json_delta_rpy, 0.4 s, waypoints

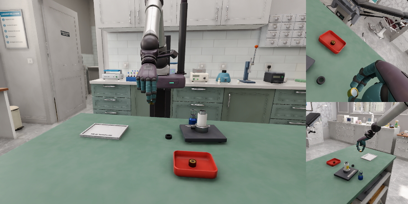R 610 13 985, 0 0 -100, 100 5 0, 14, tips 15 32 124, 24 61 125, 7 62 125, -10 42 58, -22 41 52. Camera 1222 89 1131, -96 -11 -25, -11 99 1

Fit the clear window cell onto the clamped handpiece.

{"arm": {"position": {"x": -1.5, "y": 142.9, "z": 0.2}, "rotation": {"roll": -0.1, "pitch": -0.1, "yaw": 0.1}, "grip": 0.00, "thumb": {"thumb_x": 0.8, "thumb_y": 6.7, "thumb_z": -1.8}, "index": {"index_x": -0.4, "index_y": -3.1, "index_z": -1.0}, "middle": {"middle_x": -0.1, "middle_y": -3.1, "middle_z": -1.1}, "ring": {"ring_x": 0.3, "ring_y": -0.3, "ring_z": 0.3}, "little": {"little_x": 0.4, "little_y": -0.5, "little_z": 0.3}}}
